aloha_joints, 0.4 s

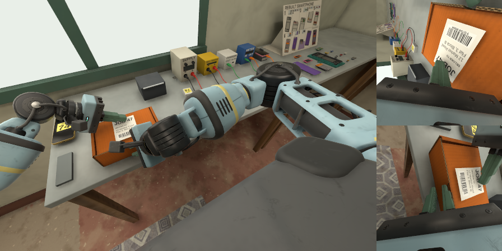R joints 113 30 -95 125 -141 66 9, 482 5 60, 53 43 -73, 81 -2 58, 14. L joints 93 22 -54 76 -85 67 -136, 615 8 86, 5 -79 -61, -6 60 -79, 0. Torso joints 341. Base. Camera 202 -37 447, 57 -31 -76, -48 -88 0
[1.632, 0.385, -0.950, 1.333, -1.475, 1.168, -2.376, 0.00, 1.973, 0.521, -1.658, 2.187, -2.452, 1.151, 0.154, 0.13, 0.341, 0.000, 0.000, 0.000]

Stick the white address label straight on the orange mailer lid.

[1.599, 0.433, -0.961, 1.455, -1.500, 1.150, -2.301, 0.00, 1.973, 0.523, -1.658, 2.186, -2.450, 1.148, 0.151, 0.13, 0.341, 0.000, 0.000, 0.000]
